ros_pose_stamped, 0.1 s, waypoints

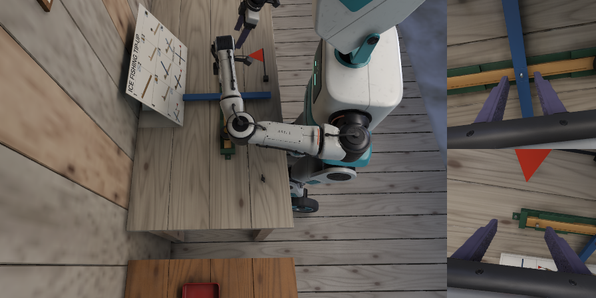R 438 -299 123, 34 5 -94, -15 99 0, 89. L 454 -57 73, 0 0 -100, -16 99 0, 47. Base. Camera 327 610 1074, 9 -37 -92, -99 -15 -4
right_pose: {position: {x: 0.4377, y: -0.2993, z: 0.1234}, orientation: {x: -0.076, y: 0.982, z: 0.012, w: 0.173}}
right_gripper: {position: 0.0892}
left_pose: {position: {x: 0.4540, y: -0.0574, z: 0.0732}, orientation: {x: -0.079, y: 0.997, z: -0.001, w: 0.002}}
left_gripper: {position: 0.0471}
base: {forward: 0.0000, left: 0.0000, turn_left: 0.000}

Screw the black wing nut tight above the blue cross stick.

right_pose: {position: {x: 0.4378, y: -0.2993, z: 0.1233}, orientation: {x: -0.073, y: 0.982, z: 0.012, w: 0.173}}
left_pose: {position: {x: 0.4532, y: -0.0571, z: 0.0997}, orientation: {x: -0.079, y: 0.997, z: 0.000, w: 0.002}}
base: {forward: 0.0004, left: -0.0001, turn_left: -0.001}
